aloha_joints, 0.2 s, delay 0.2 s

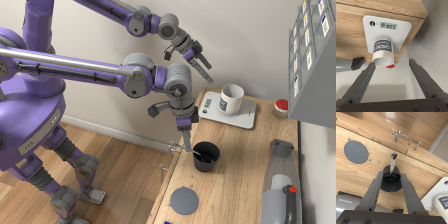R joints -18 41 92 -2 73 0, 625 30 925, 15 5 -99, -31 95 0, 41. L joints 14 18 109 2 41 1, 615 341 973, 64 17 -75, -27 96 -1, 80. Torso joints 286. Camera 725 -440 1527, -24 67 -70, 94 34 0
[0.249, 0.310, 1.910, 0.027, 0.715, 0.026, 1.00, -0.307, 0.717, 1.609, -0.037, 1.278, -0.002, 0.51, 0.286]

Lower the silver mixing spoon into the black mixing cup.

[0.249, 0.311, 1.910, 0.027, 0.716, 0.026, 1.00, -0.310, 0.514, 1.591, -0.039, 1.278, 0.001, 0.91, 0.286]
